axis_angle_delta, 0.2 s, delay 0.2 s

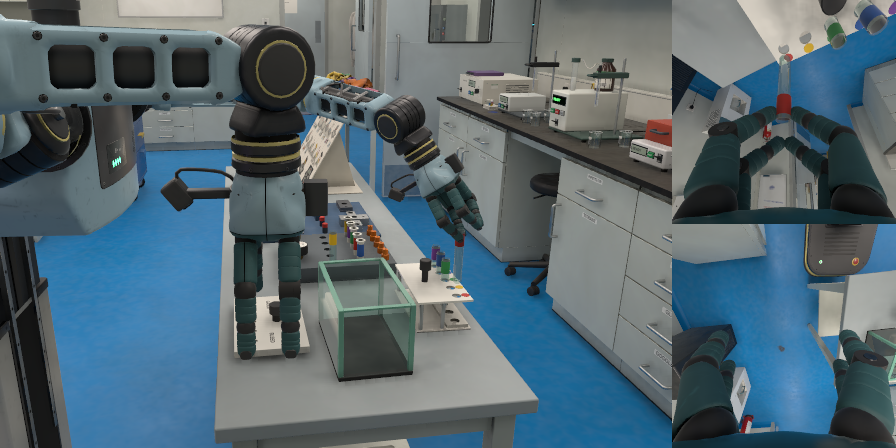R 350 -384 279, 0 0 -100, 0 100 0, 112, tips 19 -66 131, 19 66 131, -19 66 131, -19 -66 131. L 671 88 191, 53 -24 -81, 41 91 0, 11, tips 19 13 131, 19 -14 131, -19 -6 129, -19 8 129. Base. Camera 375 -918 540, 6 95 -32, 100 -7 0

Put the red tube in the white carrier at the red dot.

right position: 0.0 0.0 0.0; rotation: -0.56 -0.82 0.11 0.1
left position: 0.2 -0.2 -1.6; rotation: 0.01 -0.28 -0.96 1.6; gripper: 0.0; thumb: 0.0 -0.5 -0.2; index: 0.0 1.0 -0.3; middle: 0.0 0.1 -0.1; ring: 0.0 -0.2 -0.1
base: 0.0 0.0 0.0
